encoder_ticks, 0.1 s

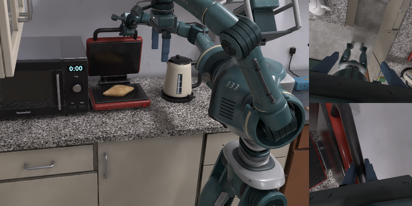R joints 53 101 -44 76 -132 68 -24, 332 -830 356, 20 -80 -56, 1 -57 82, 22. L joints 149 6 -105 69 147 -105 63, 352 -9 526, 0 0 -100, 0 -100 0, 110. Torso joints 464. Camera 668 1105 915, -24 -86 -44, -97 24 5
2650,3192,1549,2909,545,2823,1778,22,3742,2113,854,2836,3726,856,2770,110,464

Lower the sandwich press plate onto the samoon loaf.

2646,3239,1518,3037,601,2893,1868,19,3743,2112,855,2837,3726,857,2770,110,464
